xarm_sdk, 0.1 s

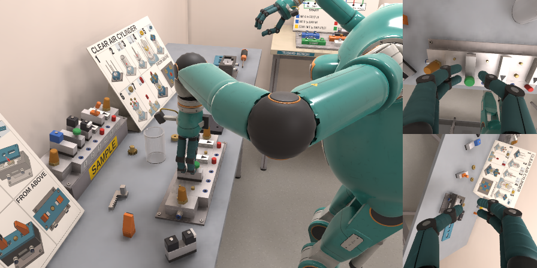R 455 -355 1074, 59 48 -65, 41 51 75, 26, tips 0 -22 145, 12 21 147, -12 21 147. L 387 373 935, 1 5 -100, 25 -97 -4, 30, tips 0 24 145, 12 -23 146, -12 -23 146. Base. Camera 60 968 1438, 38 -76 -53, -90 -45 0
right.set_servo_cartesian([455.0, -355.0, 1073.8, 130.8, 5.8, 134.5])
right.set_gripper_position(172)
right.move_thumb(0.0, -21.6, 145.0)
right.move_index(11.5, 21.2, 146.8)
right.move_middle(-11.5, 21.0, 146.7)
left.set_servo_cartesian([386.7, 373.4, 935.1, -177.5, -1.0, 14.4])
left.set_gripper_position(201)
left.move_thumb(0.0, 24.0, 145.0)
left.move_index(11.5, -22.8, 146.4)
left.move_middle(-11.5, -22.9, 146.4)
base.move(0.0, 0.0, 0.0)

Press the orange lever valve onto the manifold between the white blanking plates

right.set_servo_cartesian([455.1, -354.9, 1073.8, 130.8, 5.7, 134.5])
right.set_gripper_position(173)
right.move_thumb(0.0, -21.4, 145.0)
right.move_index(11.5, 21.2, 146.9)
right.move_middle(-11.5, 20.5, 146.6)
left.set_servo_cartesian([387.3, 373.2, 934.7, -177.5, -0.9, 14.4])
left.set_gripper_position(199)
left.move_thumb(0.0, 23.5, 145.5)
left.move_index(11.5, -22.4, 146.7)
left.move_middle(-11.5, -23.3, 146.8)
